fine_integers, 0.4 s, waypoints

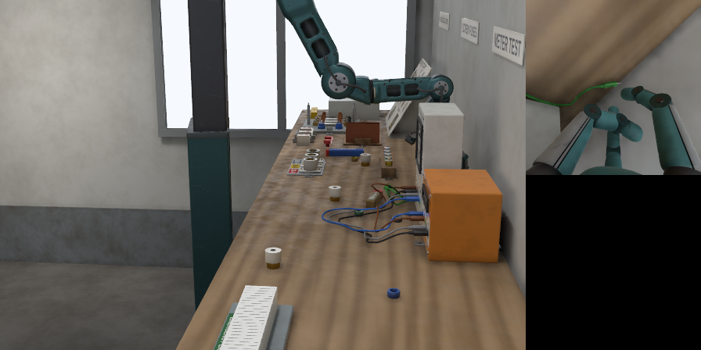R 545 -62 914, 50 7 -86, 85 13 50, 32, tips 0 29 106, 19 11 152, -18 11 152. Base. Camera -57 -1872 1398, 4 97 -25, 100 -5 -2
54519,-6155,91427,17881,20769,5601,3187,0,2948,10628,1914,1105,15200,-1830,1056,15227,0,0,0

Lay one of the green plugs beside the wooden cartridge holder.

55517,-6469,90779,17781,20981,5680,3181,0,2932,10580,1907,1116,15172,-1807,1028,15252,4,0,1
